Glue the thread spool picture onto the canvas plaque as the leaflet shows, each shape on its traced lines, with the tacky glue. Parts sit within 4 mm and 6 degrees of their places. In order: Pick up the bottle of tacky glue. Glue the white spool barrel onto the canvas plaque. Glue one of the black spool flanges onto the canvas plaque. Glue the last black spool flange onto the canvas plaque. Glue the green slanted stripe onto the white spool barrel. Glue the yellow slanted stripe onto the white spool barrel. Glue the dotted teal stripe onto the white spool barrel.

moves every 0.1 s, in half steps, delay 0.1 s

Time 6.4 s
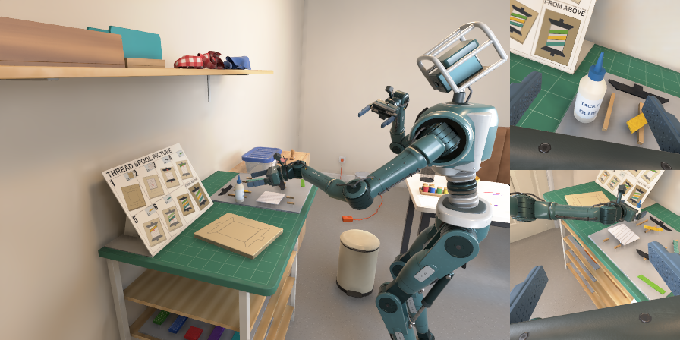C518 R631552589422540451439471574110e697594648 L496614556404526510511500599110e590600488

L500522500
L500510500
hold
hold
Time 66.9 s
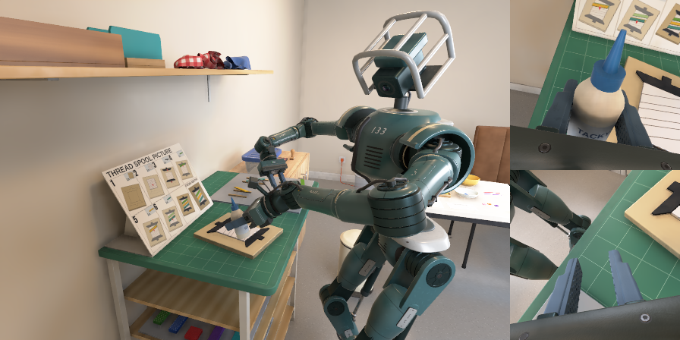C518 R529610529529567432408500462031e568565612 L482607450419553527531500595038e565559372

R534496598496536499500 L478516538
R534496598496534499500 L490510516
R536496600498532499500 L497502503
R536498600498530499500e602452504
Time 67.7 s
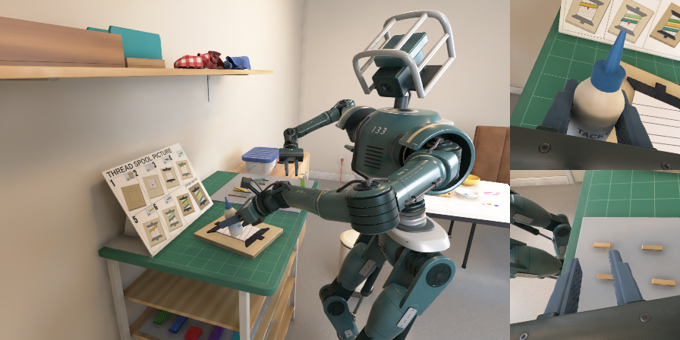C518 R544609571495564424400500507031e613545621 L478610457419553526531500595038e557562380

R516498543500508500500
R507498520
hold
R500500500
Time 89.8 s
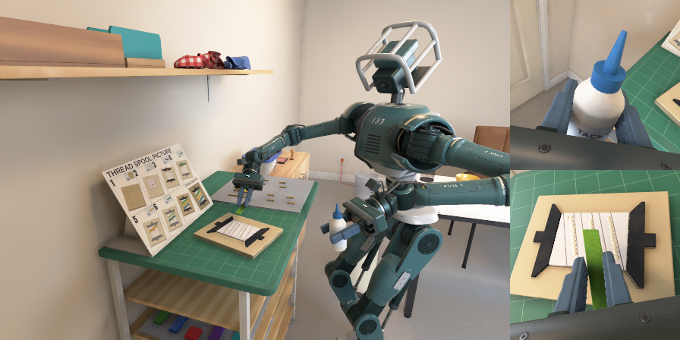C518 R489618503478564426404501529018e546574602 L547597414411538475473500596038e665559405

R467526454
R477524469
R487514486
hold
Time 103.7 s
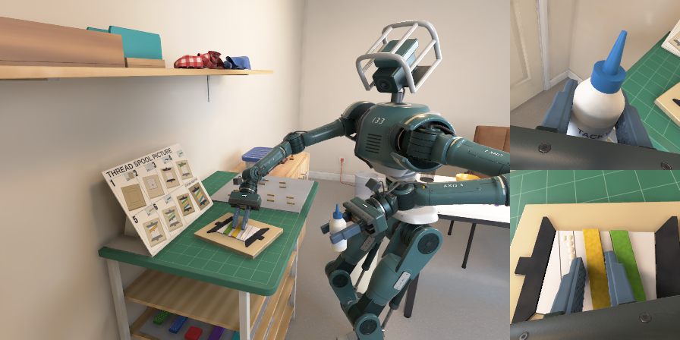C518 R487630487477564427405500530023e546577583 L547597414411538475473500596038e665558405

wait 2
R500498500
R500496500
R500490500
R501486502500500500508
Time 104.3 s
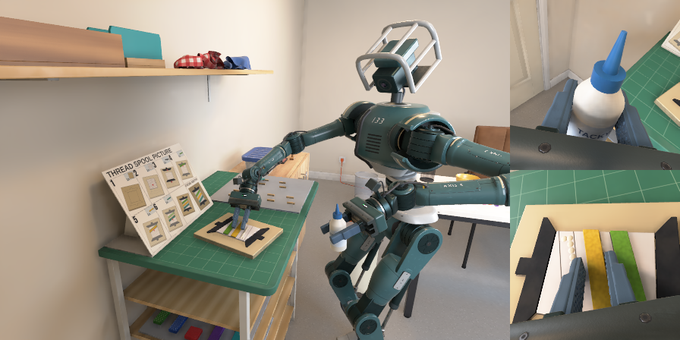C518 R487630487477564427405500530023e546577583 L547597414411538475473500596038e665558405

R501478511
R502474523
R505466543500502500500
R509464562500506500500
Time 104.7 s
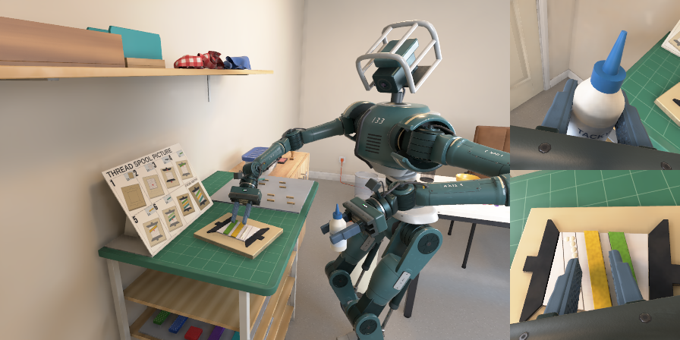C518 R488625490477564427405500530031e545574587 L547597414411538475473500596038e665558405

R509462583500510500500
R512468596500514500500
R513472601500518500500
R513478602500522500500
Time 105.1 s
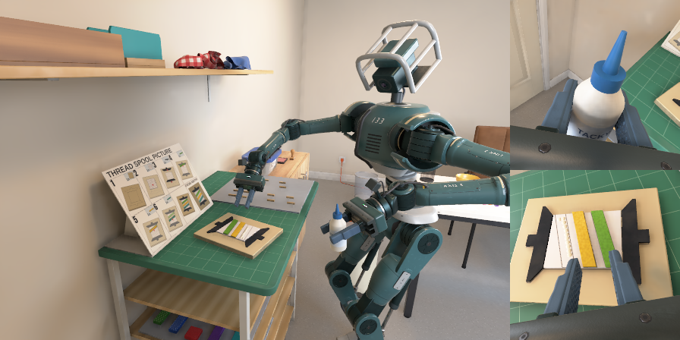C518 R490618508470564429408500538031e545566606 L547597414411538475473500596038e665558405

R512484604500522500500
R512488606501524498500e537470586
R513492607501524498500
R512492604500526500500
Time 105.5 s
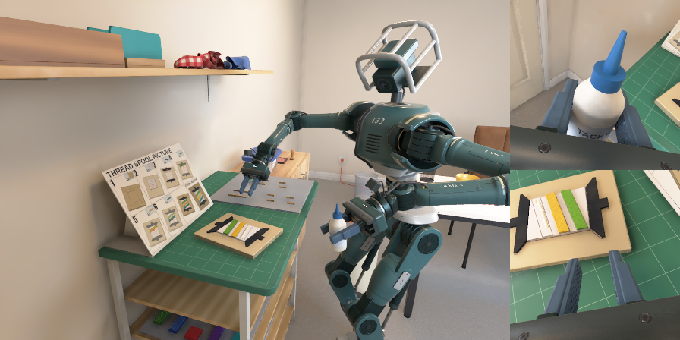C518 R493614531459564435416500554031e552558625 L547597414411538475473500596038e665558405

R512496606500526500500
R512498606500526500500
R513500607502528499500e563502566
R513502607502528499500e565498560
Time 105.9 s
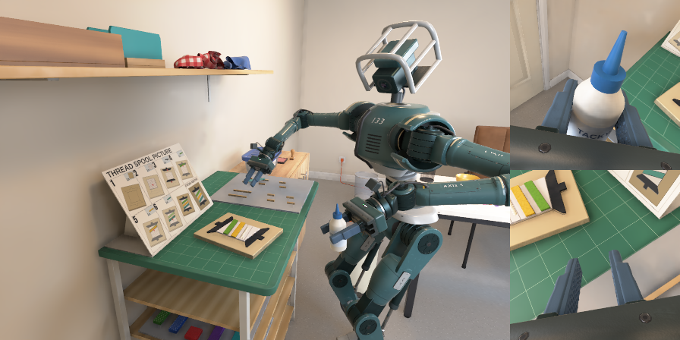C518 R495613553447564444428500569031e564559642 L547597414411538475473500596038e665558405

R513504607500526500500e566496555
R513506607500526500500
R513506607500526500500
R513510607500526500500
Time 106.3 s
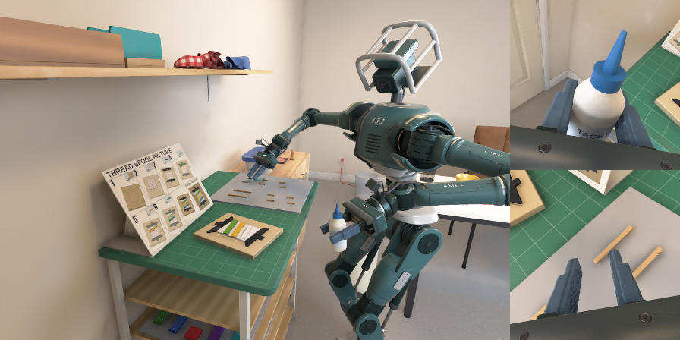C518 R498614576437564456443500582031e578558654 L547597414411538475473500596038e665558405

R513512607500524500500
R513516607500522500500
R516520605500520500500
R514522603500518500500
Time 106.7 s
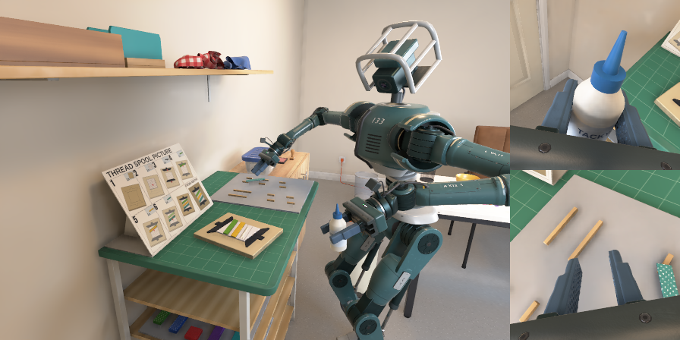C518 R501617599431564468458500591031e593558661 L547597414411538475473500596038e665558405

R513526592500516500500
R512528580500512500500
R510526558
R506524539
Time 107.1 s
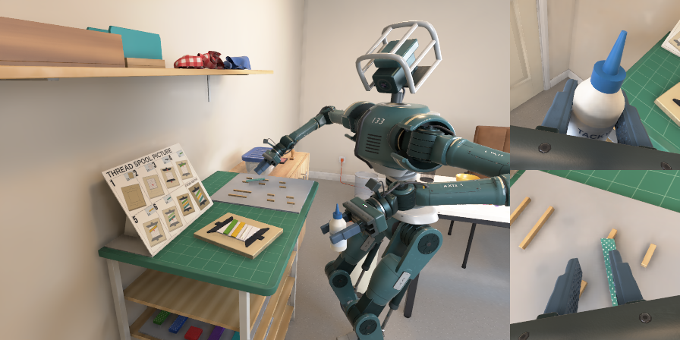C518 R504622618428564475467500594031e603557665 L547597414411538475473500596038e665558405

R502514517
hold
R500500500
hold
R500502500
R493514496
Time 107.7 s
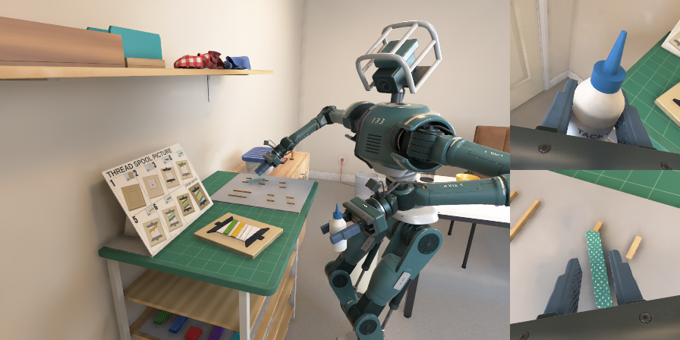C518 R504625621428564475467500594031e605557665 L547597414411538475473500596038e665558405

R487526495501502498500
R489526495
R497520497
R500514500
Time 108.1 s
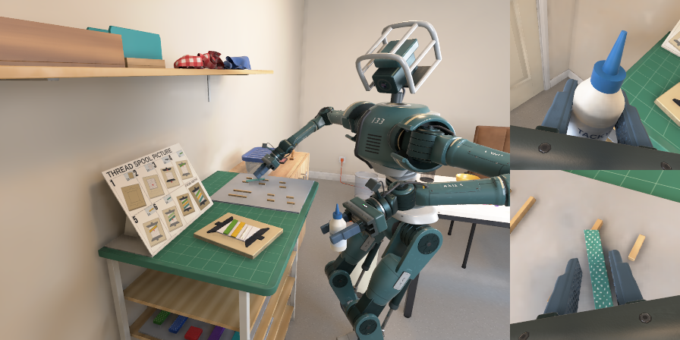C518 R502629620428565475468500595031e601558664 L547597414411538475473500596038e665558405

R500508500
R500504500
hold
R500502500
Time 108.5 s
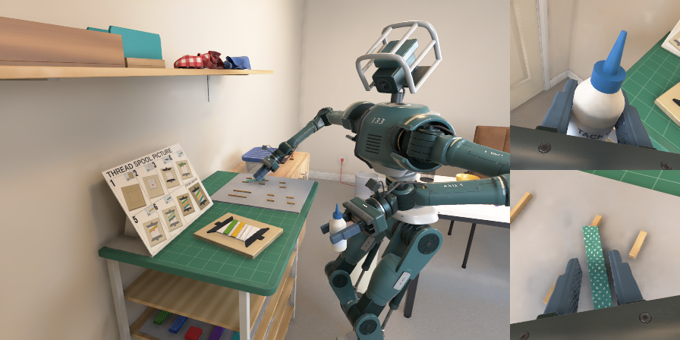C518 R502631620428565476468500595031e600559664 L547597414411538475473500596038e665558405

R500502500500500500469
hold
hold
hold
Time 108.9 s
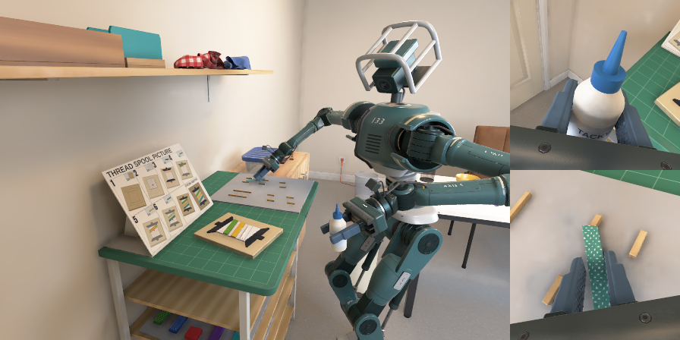C518 R502631620428565475468500595019e600559664 L547597414411538475473500596038e665558405

hold
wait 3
R500496500
R500494500
R500490500
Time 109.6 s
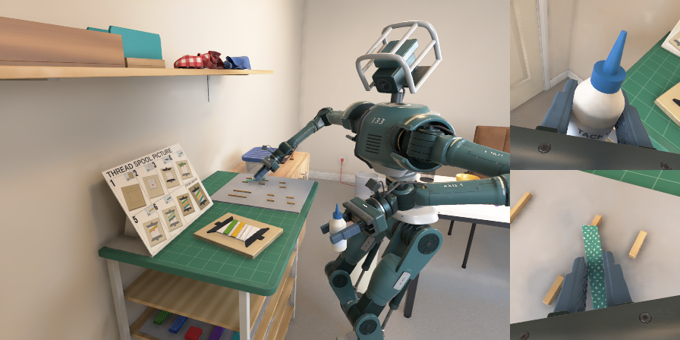C518 R502631620428565476468500595018e600559664 L547597414411538475473500596038e665558405

R501486498
R499480489
R497472479
R497466458500498500500
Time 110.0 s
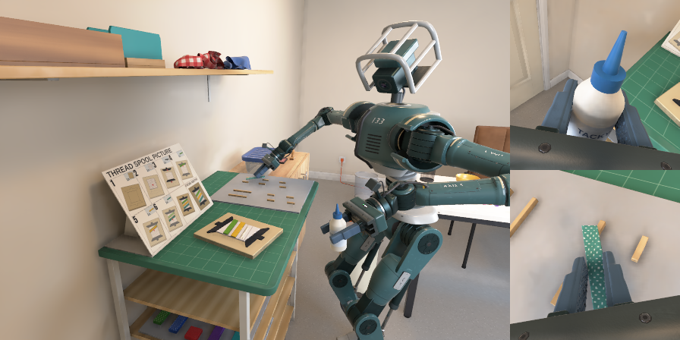C518 R502627619428565476468500595018e601558664 L547597414411538475473500596038e665558405

R494460436500494500500
R493462416500490500500e465496493
R492466403500486500500
R490472396499482502500
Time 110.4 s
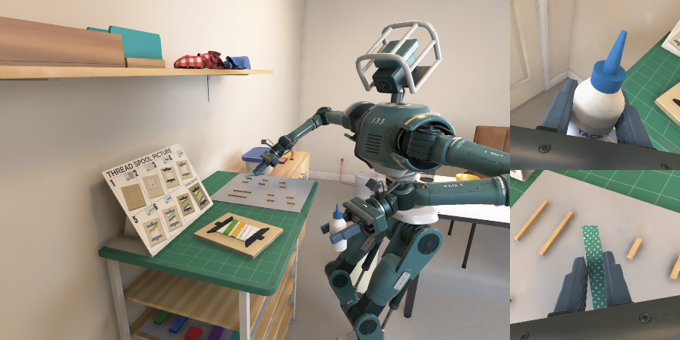C518 R501619604429565472463500593018e597558663 L547597414411538475473500596038e665558405

R493480393500480500500
R493484391500478500500
R493486391500476500500e434502466
R493490393500476500500e432500460
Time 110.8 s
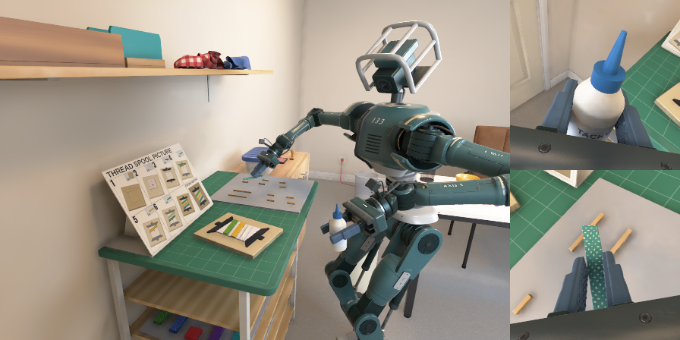C518 R500615581434565462449500586018e585559658 L547597414411538475473500596038e665558405

R493492393500476500500e433500456
R493494391498474499500e433498449
R493496391499474502500e434502444
R495498391499474502500e437498440
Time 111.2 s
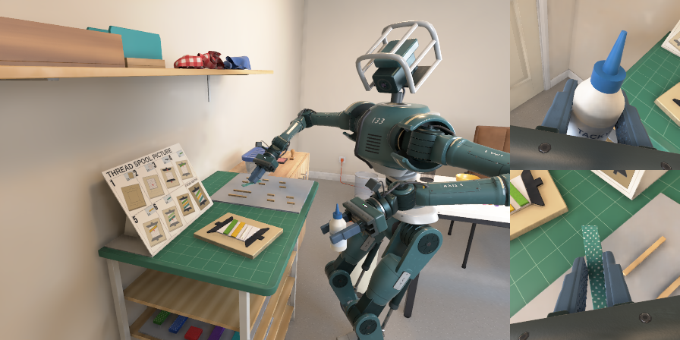C518 R498614558443565450434500575018e570559648 L547597414411538475473500596038e665558405

R495502391500474500500
R495502393500474500500
R495504393500474500500
R495504393500476500500e450494421
